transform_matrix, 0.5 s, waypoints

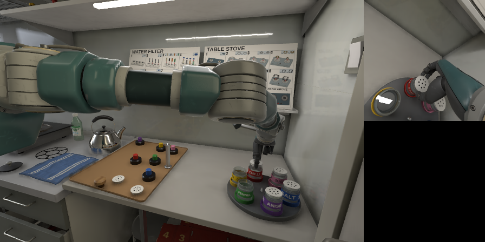R 541 -594 954, 1 2 -100, 100 -10 1, 43, tips 15 15 124, 24 73 126, 6 73 125, -10 42 57, -22 41 52. Base. Camera -174 -502 1303, 92 29 -27, 31 -95 0
matrix: 0.099 0.995 0.007 0.541 0.995 -0.099 0.019 -0.594 0.020 0.005 -1.000 0.954; gripper: 0.043; thumb: 0.015 0.015 0.124; index: 0.024 0.073 0.126; middle: 0.006 0.073 0.125; ring: -0.010 0.042 0.057; little: -0.022 0.041 0.052
base: 0.000 0.000 0.000

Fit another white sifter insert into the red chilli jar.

matrix: 0.091 0.996 -0.001 0.536 0.996 -0.091 0.026 -0.593 0.026 -0.003 -1.000 0.975; gripper: 0.058; thumb: 0.015 0.007 0.124; index: 0.024 0.084 0.126; middle: 0.006 0.083 0.125; ring: -0.010 0.041 0.059; little: -0.022 0.041 0.054
base: 0.001 0.000 0.000
